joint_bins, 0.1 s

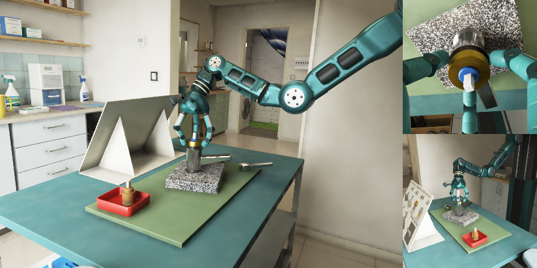R joints 5 41 73 31 -88 131, 628 7 145, 0 -1 -100, -64 -76 1, 56, tips 0 -36 152, 31 18 153, -32 18 153. Torso joints 756. Camera 266 819 371, 38 -90 -22, -92 -39 4

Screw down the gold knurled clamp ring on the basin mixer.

129 139 105 138 110 88 97 128 128 128 126 127 128 129 128 128 128
